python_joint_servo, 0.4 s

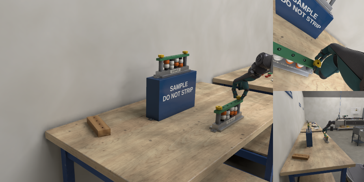R joints 29 88 145 20 -56 -34, 705 -291 121, -1 0 -100, 100 -2 -1, 21, tips 15 31 121, 25 66 123, 6 67 123, -8 29 69, -16 30 60. Torso joints 697. Base. Camera -78 921 526, 79 -55 -27, -58 -82 0
arm.servo_j([0.509, 1.532, 0.145, 0.345, -0.983, -0.597])
arm.gripper.move(0.021)
arm.move_thumb(0.015, 0.031, 0.121)
arm.move_index(0.025, 0.066, 0.123)
arm.move_middle(0.006, 0.067, 0.123)
arm.move_ring(-0.008, 0.029, 0.069)
arm.move_little(-0.016, 0.030, 0.060)
torso.move(0.697)
base.move(0.000, 0.000, 0.000)

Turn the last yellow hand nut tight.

arm.servo_j([0.367, 1.531, 0.132, -0.329, -0.963, 0.562])
arm.gripper.move(0.006)
arm.move_thumb(0.018, 0.053, 0.112)
arm.move_index(0.022, 0.054, 0.120)
arm.move_middle(0.006, 0.054, 0.118)
arm.move_ring(-0.008, 0.028, 0.064)
arm.move_little(-0.017, 0.031, 0.058)
